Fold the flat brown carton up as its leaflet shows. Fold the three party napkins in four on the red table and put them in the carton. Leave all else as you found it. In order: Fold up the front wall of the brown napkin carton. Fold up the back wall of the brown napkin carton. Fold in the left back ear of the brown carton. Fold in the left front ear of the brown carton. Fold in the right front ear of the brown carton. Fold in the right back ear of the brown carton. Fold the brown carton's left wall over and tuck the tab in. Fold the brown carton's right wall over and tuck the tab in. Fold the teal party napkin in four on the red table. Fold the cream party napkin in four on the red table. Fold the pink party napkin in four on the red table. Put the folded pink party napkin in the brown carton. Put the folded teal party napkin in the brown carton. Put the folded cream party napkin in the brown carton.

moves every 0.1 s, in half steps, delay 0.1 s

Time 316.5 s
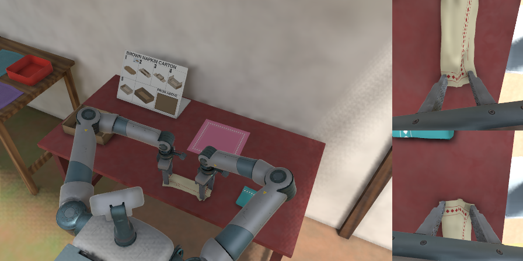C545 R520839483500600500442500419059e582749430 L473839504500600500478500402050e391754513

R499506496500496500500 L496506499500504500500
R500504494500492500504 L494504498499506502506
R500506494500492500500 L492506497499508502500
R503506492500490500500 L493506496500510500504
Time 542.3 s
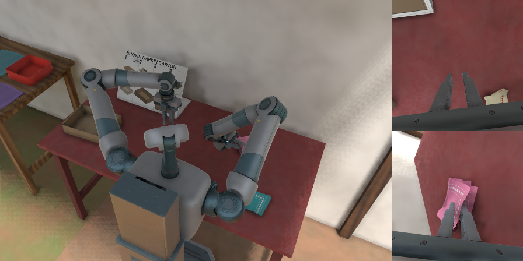C545 R570832554568567529438574473014e583732509 L472802562500600500591500459025e387741566

R482496490
R475492485499500502500
R470486484497500508503
R466476482495500515500
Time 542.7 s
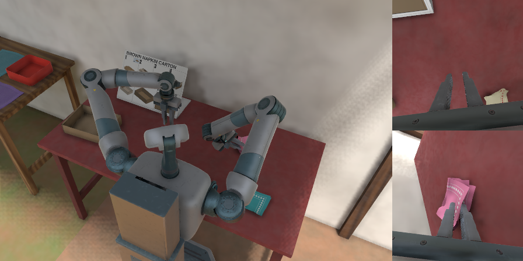C545 R567831553568568529438574473014e582731510 L472802562500600500591500459025e387741566

R468466483491500522505
R473456485488500530500
R479448487484500535506
R490446492483500539500
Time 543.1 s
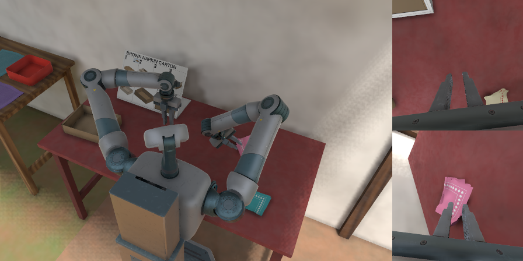C545 R562825550559577525429564469028e588726503 L472802562500600500591500459025e387741566

R497450497484500537500
R501466498489500528500
hold
hold
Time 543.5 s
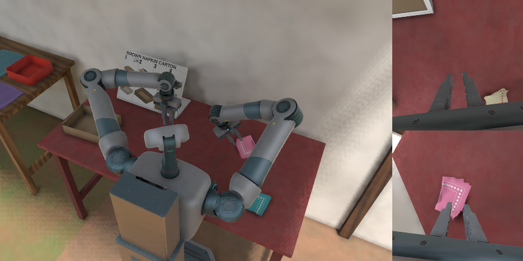C545 R561818550543588518419547465028e598724496 L472802562500600500591500459025e387741566

R501500498
hold
hold
hold
hold
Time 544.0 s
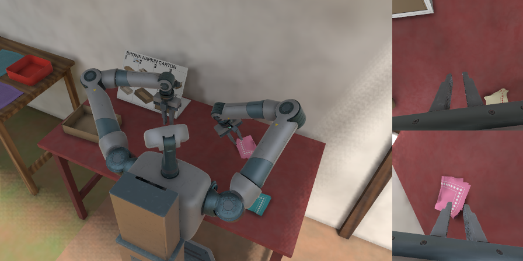C545 R561817550542589518418545464028e598724495 L472802562500600500591500459025e387741566

hold
R503502497
hold
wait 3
R504502506498500506507
